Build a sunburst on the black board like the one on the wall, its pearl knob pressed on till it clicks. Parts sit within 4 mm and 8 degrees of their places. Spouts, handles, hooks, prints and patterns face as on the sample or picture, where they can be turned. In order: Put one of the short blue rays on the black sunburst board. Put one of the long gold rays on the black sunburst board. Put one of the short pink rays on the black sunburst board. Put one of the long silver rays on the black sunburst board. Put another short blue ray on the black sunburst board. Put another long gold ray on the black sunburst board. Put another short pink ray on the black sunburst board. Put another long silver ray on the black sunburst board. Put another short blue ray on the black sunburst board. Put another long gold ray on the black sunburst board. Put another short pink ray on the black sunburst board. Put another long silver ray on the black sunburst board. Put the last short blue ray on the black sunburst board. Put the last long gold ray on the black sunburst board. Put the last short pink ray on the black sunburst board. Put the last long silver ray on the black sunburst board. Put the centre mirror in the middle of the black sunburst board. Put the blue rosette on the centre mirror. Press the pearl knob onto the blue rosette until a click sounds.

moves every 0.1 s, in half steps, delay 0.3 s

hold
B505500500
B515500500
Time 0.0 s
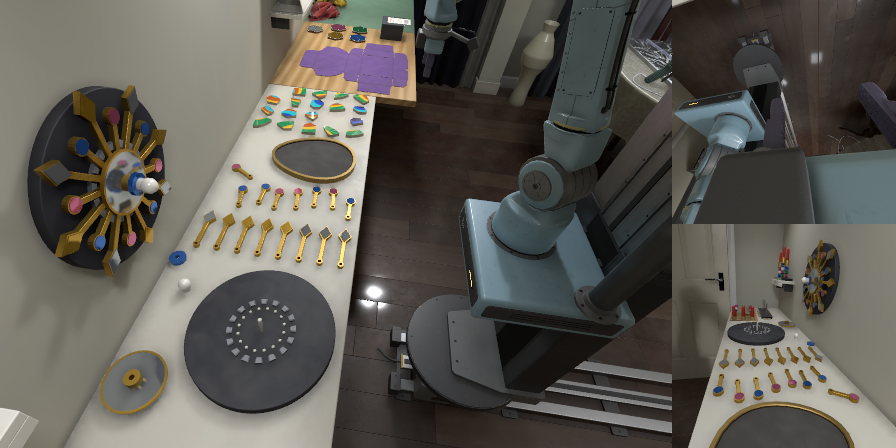C547 R566605481500600501513499599072e610521421

B524500500
B524500500
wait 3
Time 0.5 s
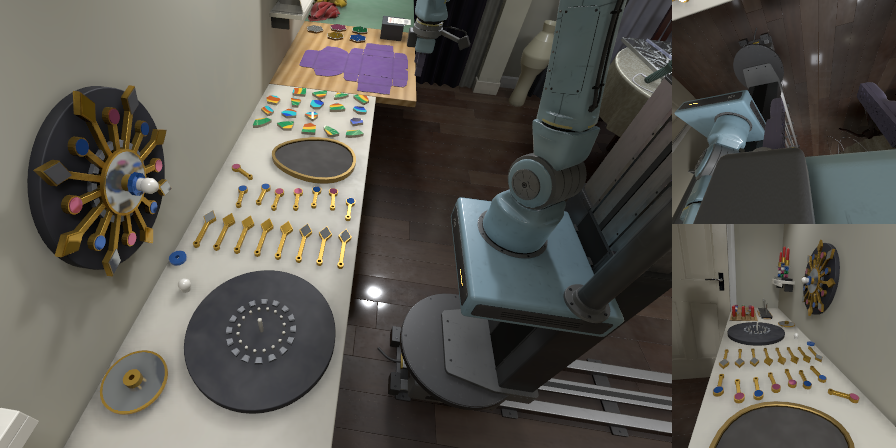C547 R559605482500600501513499599072e605521422

hold
hold
hold
R487512491500490500460
R474528478500478500460
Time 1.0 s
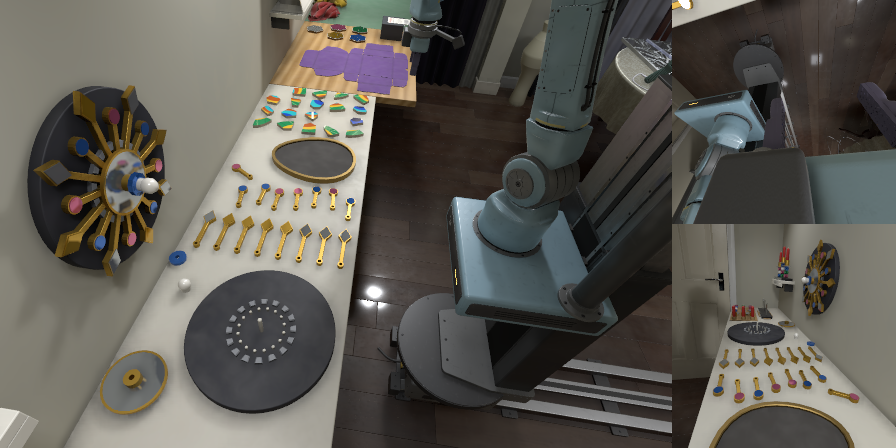C547 R557605482500600501513499599072e602521422

R454548464500464500460
R440564453500452500460
R427578445500444500466
R422584440500438500500
R417586437500434500500
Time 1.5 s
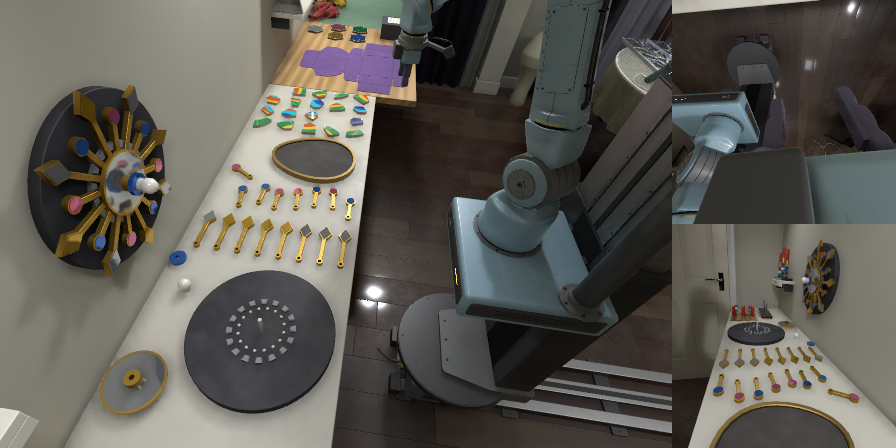C547 R550613476500600501493499600044e599522424

R417586435500434500500
R419586435500436500500
R419586437500436502500
R416588439500436502500
R418586439500436500500
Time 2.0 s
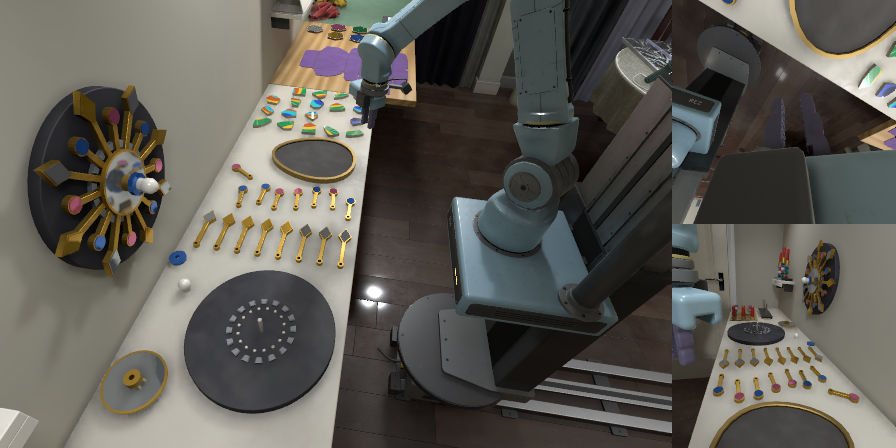C547 R531633462501600501443500582017e584529433

R420588439500438500500
R427586445500444502500
R441578456500454502500
R461562472500468500500
R478542486500482500500
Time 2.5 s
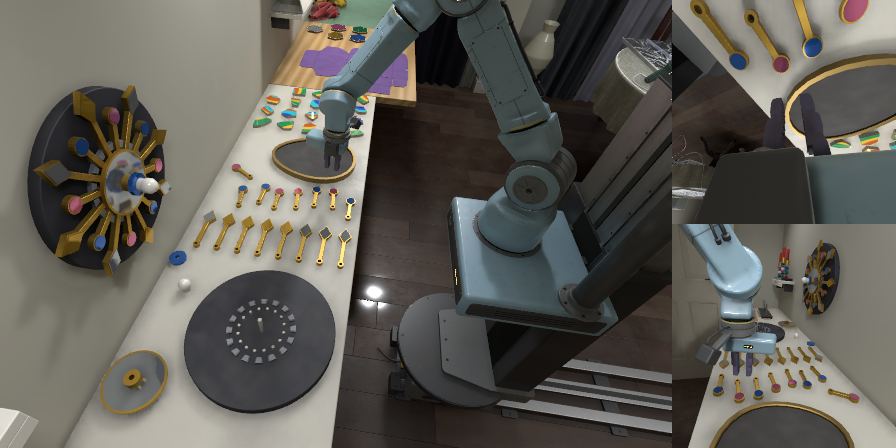C547 R507659443501600500405501530017e561544439

R489530494
R498516500
R500508500500500502500
hold
hold
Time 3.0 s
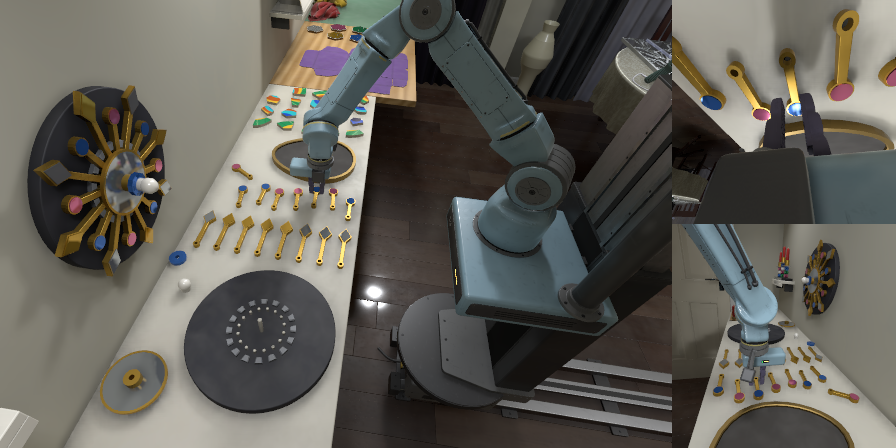C547 R499672437501600500400501509017e547556440

hold
R498506502502500500500
R495514503
R495520503
R495520503
R496512501
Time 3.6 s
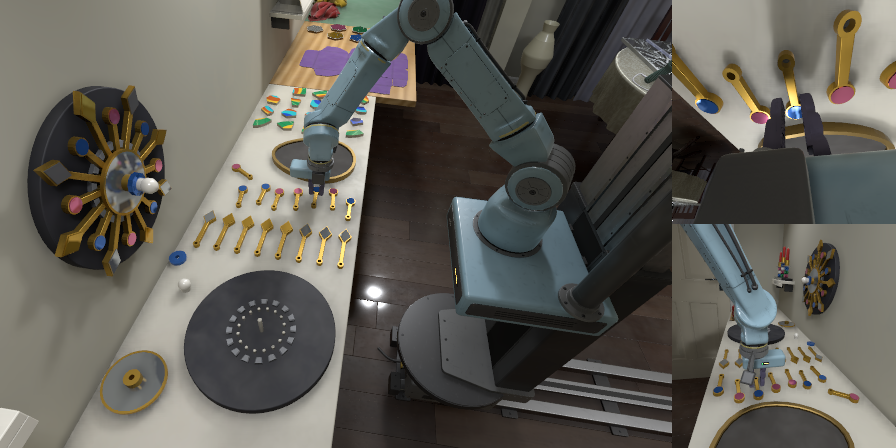C547 R499673437500600500400500509017e547557440

R498506500500498502483
hold
R500502500500500500500
hold
hold
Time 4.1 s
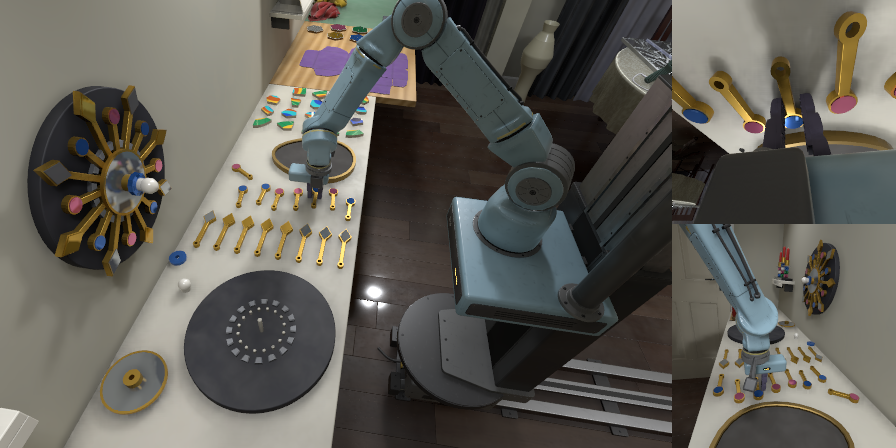C547 R498677438499600501400499508014e544560440

hold
R500498500
R500484500
R500464498
R498436489500506500500
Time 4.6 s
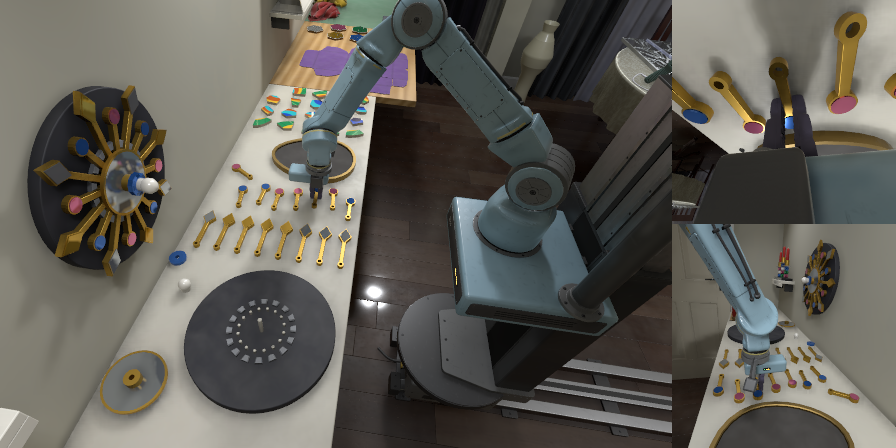C547 R497677438499600500400499509009e544560440

R495416475500516500500
R491412441500536500500
R487424410500556500500
R482452386498570498500
R481480378498578498500
